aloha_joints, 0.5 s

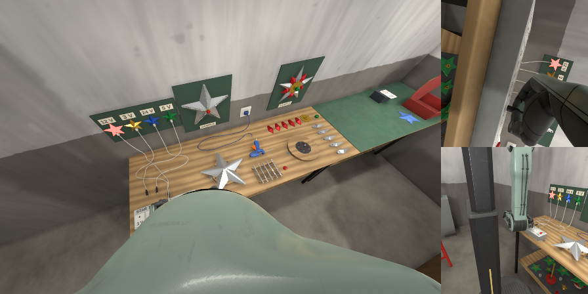R joints -82 -8 90 -73 -92 26, 346 220 64, 56 -72 -40, 80 60 5, 0, tips 19 43 128, 25 67 131, 8 54 76, -14 52 67. Torso joints 707. Base. Camera 98 -13 916, 56 -9 -82, -17 -99 0
[-1.431, -0.147, 1.572, -1.266, -1.613, 0.462, 0.00, 0.019, 0.043, 0.128, 0.025, 0.067, 0.131, 0.008, 0.054, 0.076, -0.014, 0.052, 0.067, 0.707, 0.000, 0.000, 0.000]

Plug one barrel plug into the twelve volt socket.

[-1.439, -0.141, 1.587, -1.265, -1.630, 0.436, 0.00, 0.019, 0.042, 0.128, 0.025, 0.067, 0.131, 0.008, 0.054, 0.076, -0.013, 0.052, 0.067, 0.707, 0.000, 0.000, 0.000]
